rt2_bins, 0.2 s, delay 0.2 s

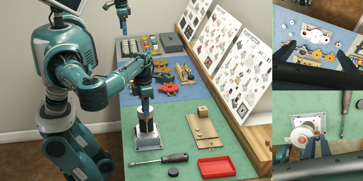R 321 -291 163, 0 0 -100, 6 -100 0, 15. L 327 349 303, 0 0 -100, 0 100 0, 110. Base. Camera 153 -1460 845, 10 89 -45, 98 -15 -8

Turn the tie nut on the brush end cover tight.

0 128 128 128 128 128 129 238 128 128 128 128 128 128 0 128 128 128
